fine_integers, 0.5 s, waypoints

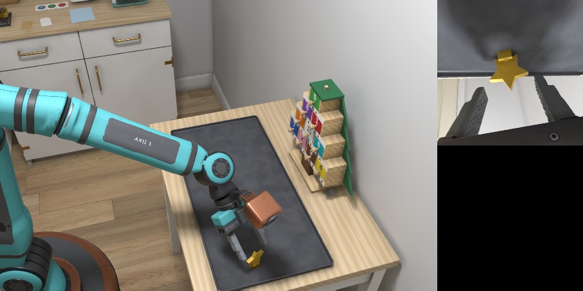R 687 -192 68, 33 -58 -75, 87 50 -1, 61. Camera 487 -849 1050, 13 72 -68, 98 -18 -1
68729,-19248,6824,12390,21386,-4796,6126

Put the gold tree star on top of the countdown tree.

69266,-20160,4313,12392,21391,-4799,6126
